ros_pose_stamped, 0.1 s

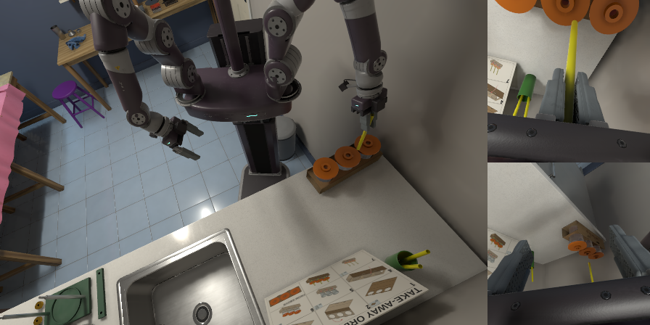R 288 -117 347, -5 53 -85, -100 -9 1, 94. L 195 476 324, 25 20 -95, -59 81 1, 15. Base. Camera 723 231 998, -48 -22 -85, -12 98 -18
right_pose: {position: {x: 0.2878, y: -0.1167, z: 0.3467}, orientation: {x: -0.707, y: 0.651, z: 0.207, w: 0.184}}
right_gripper: {position: 0.0939}
left_pose: {position: {x: 0.1946, y: 0.4756, z: 0.3242}, orientation: {x: -0.307, y: 0.938, z: 0.055, w: 0.154}}
left_gripper: {position: 0.0151}
base: {forward: 0.0000, left: 0.0000, turn_left: 0.000}

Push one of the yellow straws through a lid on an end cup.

right_pose: {position: {x: 0.2874, y: -0.1172, z: 0.3466}, orientation: {x: -0.707, y: 0.651, z: 0.208, w: 0.185}}
left_pose: {position: {x: 0.1353, y: 0.4688, z: 0.3128}, orientation: {x: -0.358, y: 0.918, z: 0.061, w: 0.158}}
left_gripper: {position: 0.0127}
base: {forward: 0.0000, left: -0.0002, turn_left: 0.000}
